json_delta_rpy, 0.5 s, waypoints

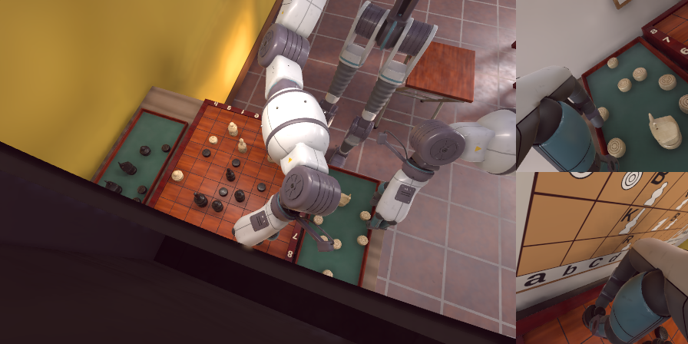R 825 -26 98, 0 0 -100, 75 -66 0, 3, tips 21 40 153, 24 72 155, 9 55 83. L 588 214 61, 1 0 -100, -98 -21 -1, 28, tips 21 -25 154, 22 -92 155, 9 -54 93. Base. Camera 890 30 754, -31 -21 -93, -53 85 -1

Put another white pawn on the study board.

{"right": {"position": {"x": -0.5, "y": 9.7, "z": -8.6}, "rotation": {"roll": 0.1, "pitch": -0.1, "yaw": -0.5}, "grip": 0.01, "thumb": {"thumb_x": 0.9, "thumb_y": 6.3, "thumb_z": -1.9}, "index": {"index_x": 0.8, "index_y": -6.0, "index_z": -1.7}, "middle": {"middle_x": 0.0, "middle_y": 0.0, "middle_z": -0.1}}, "left": {"position": {"x": -0.6, "y": -0.8, "z": -8.0}, "grip": 0.23, "thumb": {"thumb_x": -0.1, "thumb_y": -0.1, "thumb_z": 0.0}, "index": {"index_x": -0.3, "index_y": -0.4, "index_z": -0.2}, "middle": {"middle_x": 0.0, "middle_y": 0.0, "middle_z": 0.2}}, "base": {"forward": -0.1, "left": -0.2, "turn_left": 0.0}}
